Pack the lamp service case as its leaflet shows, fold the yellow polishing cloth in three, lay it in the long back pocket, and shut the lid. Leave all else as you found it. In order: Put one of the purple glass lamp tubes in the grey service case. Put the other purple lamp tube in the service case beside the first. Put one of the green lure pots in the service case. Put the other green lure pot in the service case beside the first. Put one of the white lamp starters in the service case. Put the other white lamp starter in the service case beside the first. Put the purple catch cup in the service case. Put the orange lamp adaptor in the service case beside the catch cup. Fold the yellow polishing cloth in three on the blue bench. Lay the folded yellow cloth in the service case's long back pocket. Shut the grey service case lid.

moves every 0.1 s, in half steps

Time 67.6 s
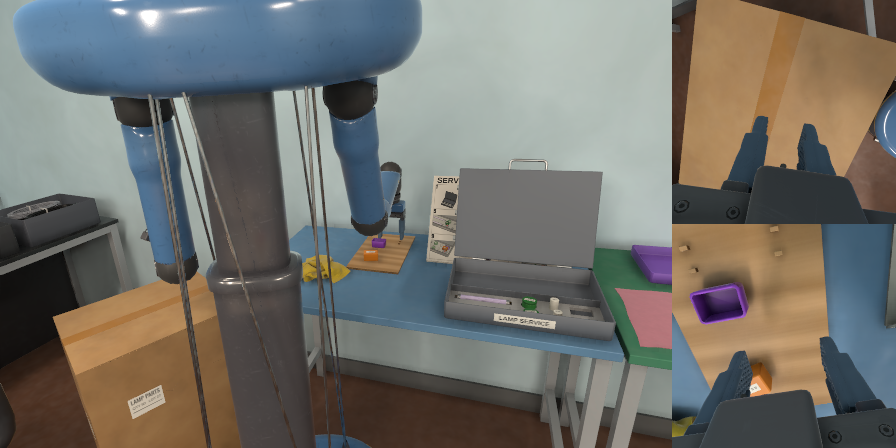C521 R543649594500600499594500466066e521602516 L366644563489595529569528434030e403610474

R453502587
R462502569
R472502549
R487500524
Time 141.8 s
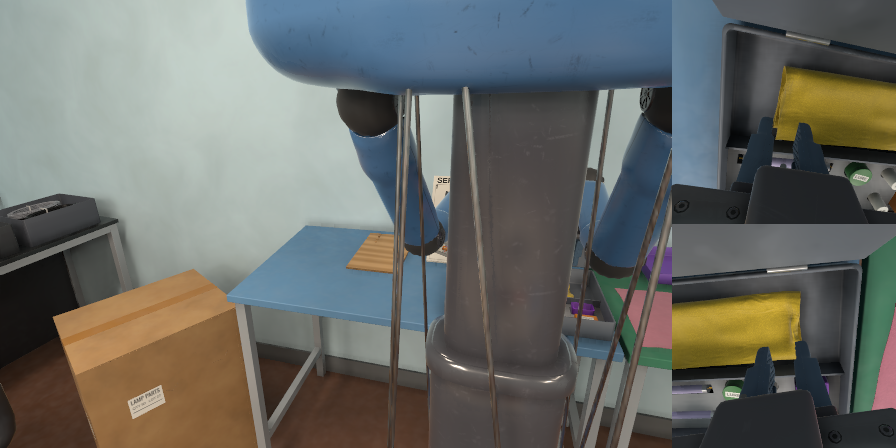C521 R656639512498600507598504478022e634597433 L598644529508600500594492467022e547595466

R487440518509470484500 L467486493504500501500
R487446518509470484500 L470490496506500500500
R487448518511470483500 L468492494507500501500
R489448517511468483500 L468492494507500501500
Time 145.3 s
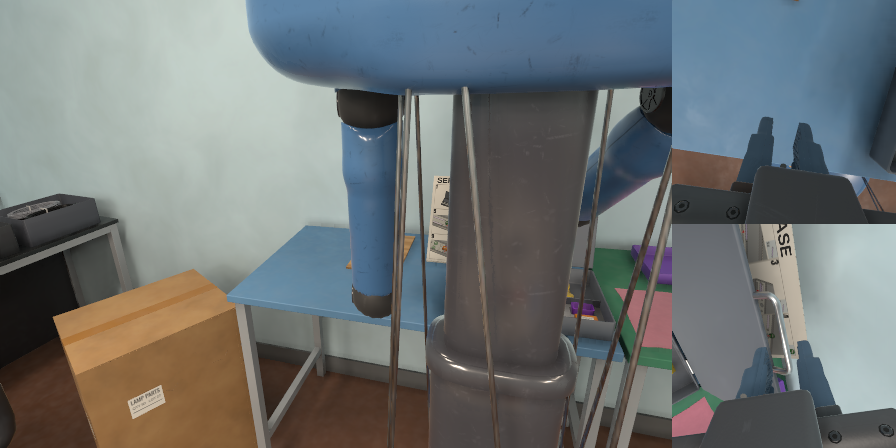C521 R641571553521577561525436572026e624579457 L533636516509597524594500466022e518610429

R505518512
R509536526
R511540530
R509532526
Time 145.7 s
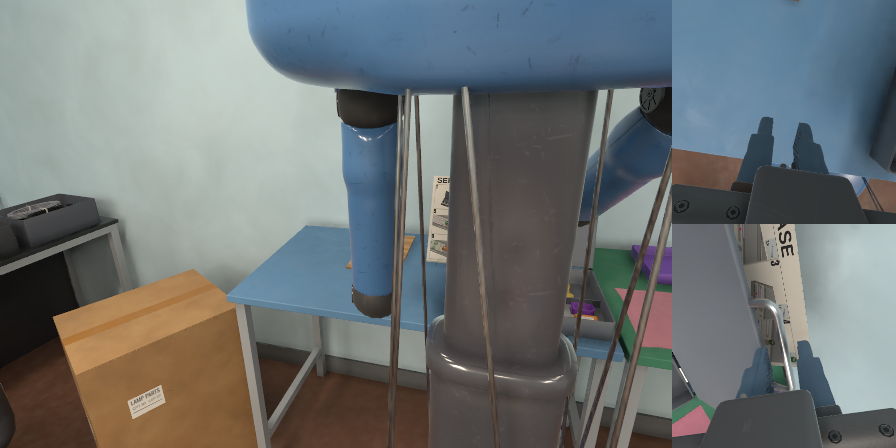C521 R643578558521577560525436573026e625579457 L533636516509597524594500466022e518610429

R506518515
hold
hold
R500498497500500500474
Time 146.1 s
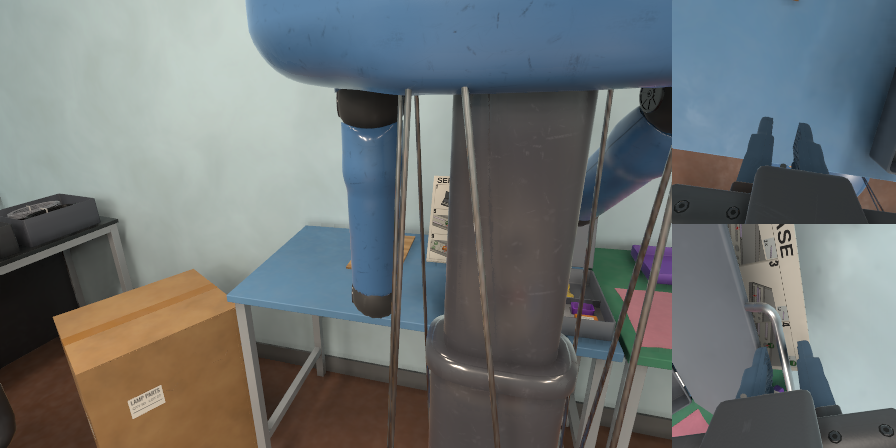C521 R644580559521577560525436572026e625579457 L533636516509597524594500466022e518610429

hold
R500500500
hold
hold
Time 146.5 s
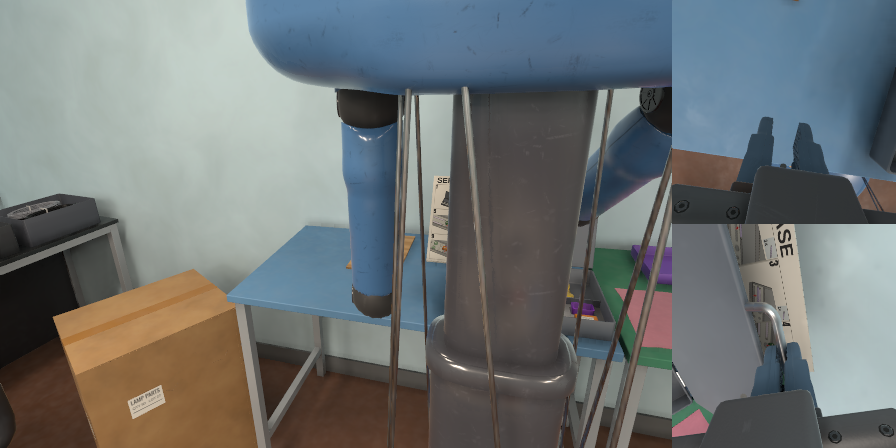C521 R644580559521577560526436572008e625579457 L533636516509597524594500466022e518610429

hold
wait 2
R489494473
R479488441
R470488417 L498498499
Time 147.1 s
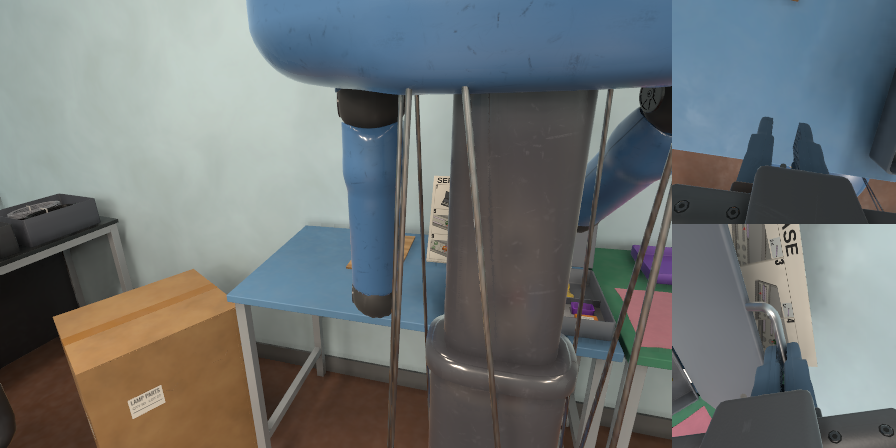C521 R642578553521576561526435572007e624582454 L533636516509597524594500466022e518610429

R465492402498500499500
R462500395
R462508395
R463518398
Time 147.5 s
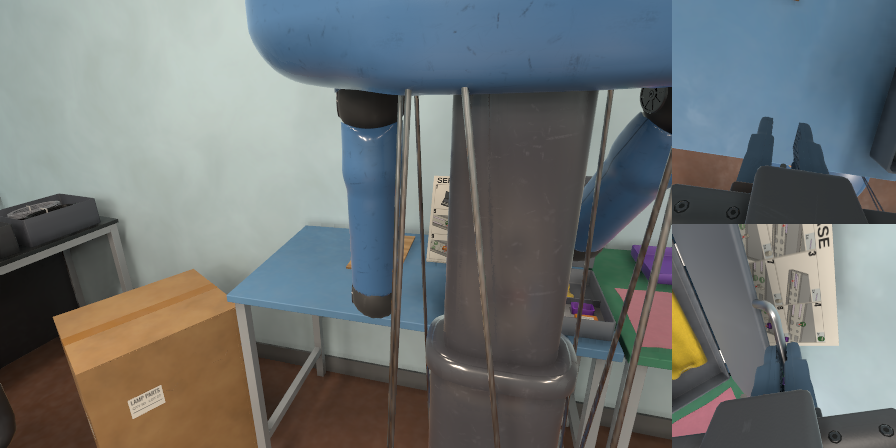C521 R634577531522576562526435571008e620593442 L533636516509597524594500466022e518610429

R464526399
R466534401
R466542404
R468552408
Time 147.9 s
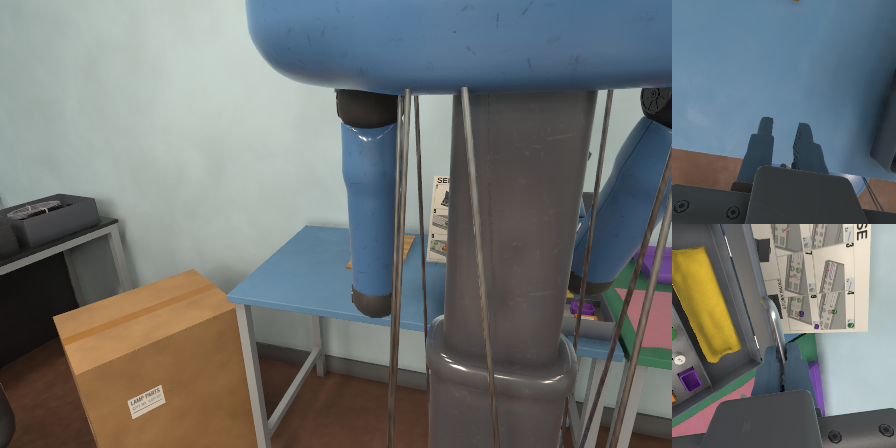C521 R626584509522576562526435571008e616603424 L533636516509597524594500466022e518610429

R468558411
R471566416
R472572422
R475578427
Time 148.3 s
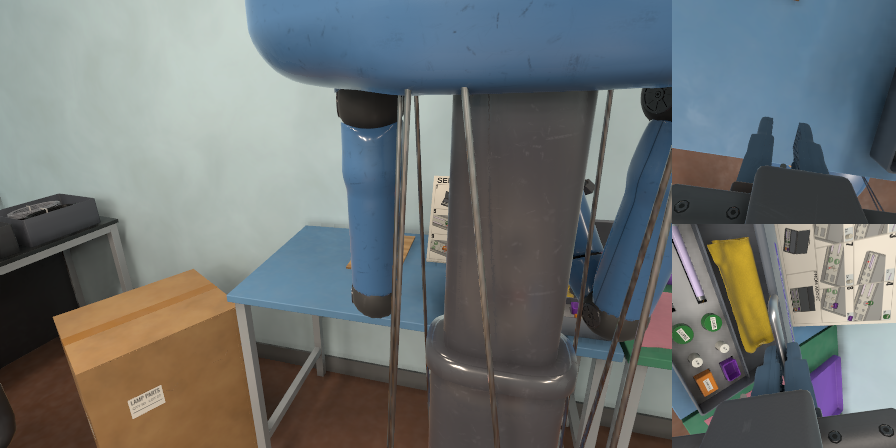C521 R619598490522576561526435572008e617609398 L533636516509597524594500466022e518610429

R476584433
R479590438
R481594445
R483598452
